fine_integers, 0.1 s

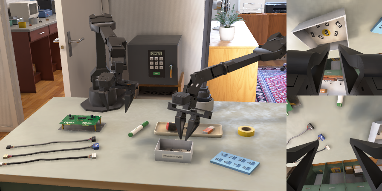R 437 -233 142, 11 -3 -99, 1 100 -3, 66. L 462 17 73, 41 -14 -90, 25 97 -3, 17. Camera 1546 262 603, -89 -32 -32, -32 95 -3
43674,-23296,14177,143,30310,-455,6586,46157,1705,7305,3320,26759,-1203,1731

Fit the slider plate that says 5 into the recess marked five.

43469,-23949,14276,143,30310,-455,6586,46696,203,6487,1882,27301,-644,1731
